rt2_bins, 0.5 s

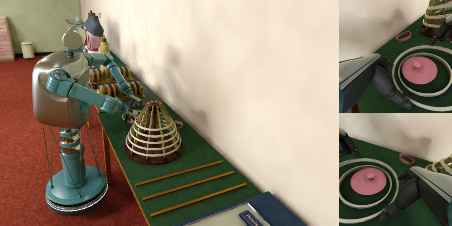R 442 129 40, 1 34 -94, 100 -2 0, 73, tips 14 -12 123, 15 107 123, 6 43 74. L 446 301 40, 0 -34 -94, -100 1 0, 74, tips 14 13 122, 15 -108 123, 6 -43 75. Base. Camera 658 -1591 950, 3 90 -44, 100 -1 4

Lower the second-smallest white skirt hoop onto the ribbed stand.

0 128 128 131 128 128 128 70 129 129 128 128 127 128 128 128 128 128 127 131 128 128 128 65 129 127 128 129 129 129 128 128 128 128 128 128
